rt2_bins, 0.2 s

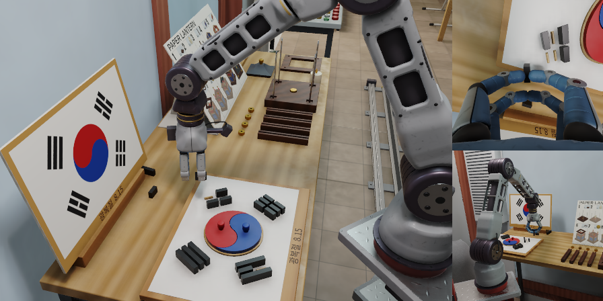R 684 -357 59, 0 0 -100, 42 91 0, 4, tips 18 -11 131, 18 10 131, -18 6 129, -18 -6 130. Base. Camera 1004 362 666, -41 -72 -57, -87 49 0

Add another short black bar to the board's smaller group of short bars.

0 130 149 125 127 128 162 255 128 128 128 128 128 128 128 128 128 128 128 128 128 128 128
